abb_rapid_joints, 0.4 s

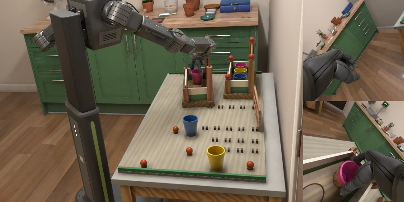R joints 53 9 -56 35 -94 63 104, 582 -58 117, -5 1 -100, 13 99 0, 80, tips 13 -7 104, 19 86 105, 5 86 105, -8 34 55, -18 33 50. L joints -51 26 53 132 45 -65 12, 241 496 248, -1 3 -100, -90 -43 0, 16, tips 12 -25 105, 20 -53 106, 5 -54 105, -8 -34 56, -18 -33 50. Torso joints 865. Base. Camera -662 -1671 910, 45 79 -43, 84 -54 -10
T_ROB_R: MoveAbsJ [52.8,9.0,-55.7,34.8,-93.7,62.5,104.4], vmax, fine, tool0;
T_ROB_R: g_MoveTo 80.0;
T_ROB_R: Set_thumb [13.0,-6.8,104.4];
T_ROB_R: Set_index [19.5,85.7,105.2];
T_ROB_R: Set_middle [5.4,85.8,105.1];
T_ROB_R: Set_ring [-8.0,34.3,55.1];
T_ROB_R: Set_little [-17.7,32.8,50.1];
T_ROB_L: MoveAbsJ [-51.4,25.9,53.3,132.1,44.7,-64.8,11.8], vmax, fine, tool0;
T_ROB_L: g_MoveTo 15.5;
T_ROB_L: Set_thumb [12.2,-25.3,104.5];
T_ROB_L: Set_index [19.7,-53.3,105.6];
T_ROB_L: Set_middle [5.0,-53.6,105.2];
T_ROB_L: Set_ring [-8.3,-33.6,55.8];
T_ROB_L: Set_little [-18.1,-32.9,50.5];
Set_torso [865.2];
Set_base [0.0,0.0,0.0];

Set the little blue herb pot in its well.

T_ROB_R: MoveAbsJ [53.1,21.6,-56.7,61.8,-95.1,68.0,122.3], vmax, fine, tool0;
T_ROB_R: g_MoveTo 80.6;
T_ROB_R: Set_thumb [13.1,-9.3,103.5];
T_ROB_R: Set_index [19.4,88.7,104.4];
T_ROB_R: Set_middle [5.2,89.0,105.1];
T_ROB_R: Set_ring [-8.0,34.3,55.2];
T_ROB_R: Set_little [-17.6,32.8,50.2];
T_ROB_L: Set_thumb [12.2,-25.4,104.5];
T_ROB_L: Set_index [19.7,-53.2,105.7];
T_ROB_L: Set_middle [4.3,-53.7,105.2];
T_ROB_L: Set_ring [-8.1,-33.6,55.4];
T_ROB_L: Set_little [-17.6,-32.7,50.1];
Set_base [0.0,-0.1,0.0];
